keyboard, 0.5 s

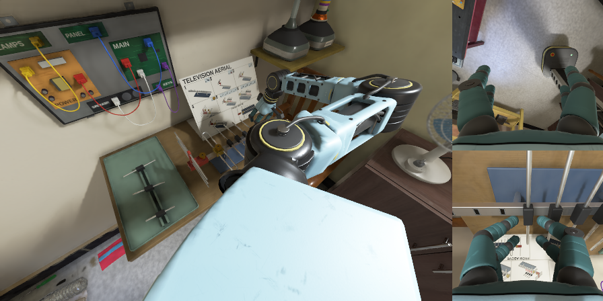R 152 504 574, -16 97 16, -80 -3 -60, 27, tips 19 -21 131, 19 22 131, -19 22 131, -19 -22 131. L -410 304 -374, 0 100 0, 41 0 91, 112, tips 19 66 131, 19 -66 131, -19 -66 131, -19 66 131. Base. Head -66 52. Camera 1416, 0 79 62, 100 0 0

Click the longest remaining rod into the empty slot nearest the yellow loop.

R> a60 r60 s22 k2 e10 l1 x1
